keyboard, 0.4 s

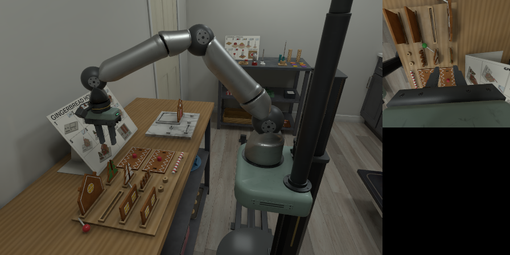R -307 421 713, 0 100 -1, -98 1 22, 34. Base. Camera 620, -1 47 89, 100 2 0

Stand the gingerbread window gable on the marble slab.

> a37 f17 s88 e1
